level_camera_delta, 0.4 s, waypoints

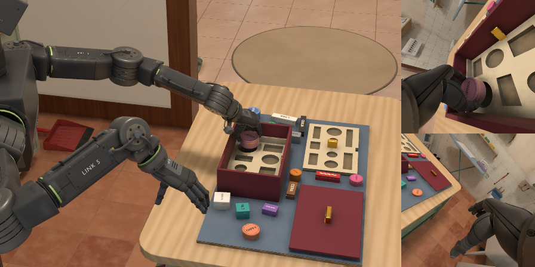R -55 888 1104, 0 100 0, 99 0 -11, 81, tips 13 -10 103, 18 89 104, 3 90 105, -11 90 102, -24 88 86. L 124 1111 1692, -4 96 28, -96 4 -28, 31, tips 13 -15 105, 12 -78 106, 5 -38 53, -9 -35 47, -18 -35 43. Base. Camera 1180, -1 54 84, 100 2 0

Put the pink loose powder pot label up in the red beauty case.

R500500500t500500500 L497504499500500500484t501490498i500509501m500500500r500500500l501501501
